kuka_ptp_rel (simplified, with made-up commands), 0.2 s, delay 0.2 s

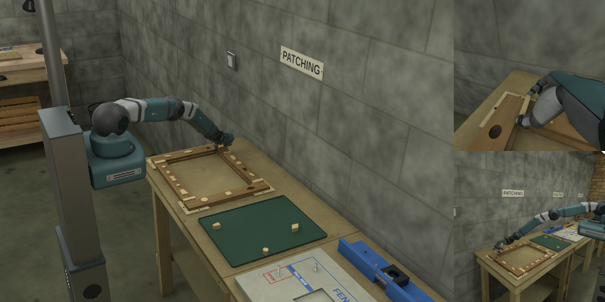R joints -33 97 36 -3 50, 706 463 40, 6 59 -81, 100 -8 2, 31, tips 14 15 124, 16 78 125, 6 44 69. Torso joints 862. Base. Camera -255 -1377 1073, 42 78 -46, 88 -47 0

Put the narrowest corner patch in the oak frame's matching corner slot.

PTP_REL {A1 -0.09, A2 0.58, A3 -0.99, A4 0.41, A5 0.05}
GRIP(16.2)
